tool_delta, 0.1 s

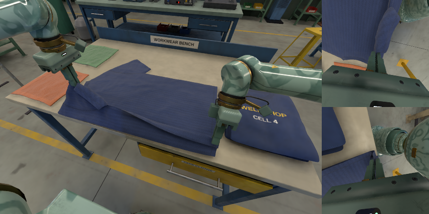R 175 379 195, -14 90 -42, -28 -44 -85, 5. L -310 289 375, -2 100 -1, -30 -2 -95, 3. Base. Head 19 49. Camera 1270, 0 75 66, 100 0 0

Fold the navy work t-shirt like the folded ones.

R500490499497500500502 L500473512501500500499 B500500500
